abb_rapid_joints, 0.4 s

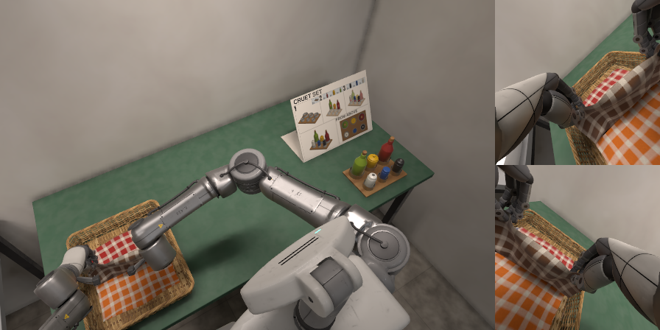R joints 92 2 -86 78 -135 83 -78, 557 226 142, 14 0 -99, 99 0 14, 0, tips 18 46 133, 25 62 136, 7 61 135, -11 56 131. L joints 36 89 -66 117 31 -26 61, 594 422 140, 13 -3 -99, -96 25 -14, 0, tips 18 -46 133, 25 -60 136, 7 -59 135, -11 -54 132. Torso joints 766. Base. Camera -24 173 1165, 55 -30 -78, -50 -87 -1
T_ROB_R: MoveAbsJ [92.1,1.9,-85.6,78.2,-135.3,83.5,-78.0], vmax, fine, tool0;
T_ROB_R: g_MoveTo 0.0;
T_ROB_R: Set_thumb [18.0,46.4,132.5];
T_ROB_R: Set_index [25.1,62.2,135.5];
T_ROB_R: Set_middle [6.5,61.2,135.1];
T_ROB_R: Set_ring [-11.4,56.3,131.3];
T_ROB_L: MoveAbsJ [36.0,89.1,-66.0,117.1,31.3,-25.9,60.9], vmax, fine, tool0;
T_ROB_L: g_MoveTo 0.0;
T_ROB_L: Set_thumb [17.9,-45.9,132.5];
T_ROB_L: Set_index [25.3,-60.1,135.5];
T_ROB_L: Set_middle [6.5,-58.9,135.0];
T_ROB_L: Set_ring [-11.3,-54.2,131.6];
Set_torso [766.0];
Set_base [0.0,0.0,0.0];

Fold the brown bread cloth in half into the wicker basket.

T_ROB_R: MoveAbsJ [92.1,2.1,-85.8,78.5,-135.7,82.9,-78.0], vmax, fine, tool0;
T_ROB_R: Set_thumb [19.0,57.3,128.4];
T_ROB_R: Set_index [23.1,51.8,131.5];
T_ROB_R: Set_middle [6.2,57.1,133.0];
T_ROB_R: Set_ring [-11.5,56.2,131.3];
T_ROB_L: MoveAbsJ [30.3,92.0,-63.8,121.3,20.7,-28.7,73.4], vmax, fine, tool0;
T_ROB_L: Set_thumb [18.9,-57.8,127.5];
T_ROB_L: Set_index [23.3,-50.2,131.5];
T_ROB_L: Set_middle [6.1,-56.3,133.6];
T_ROB_L: Set_ring [-11.3,-54.6,131.6];
Set_torso [763.6];
Set_base [0.1,0.0,0.0];
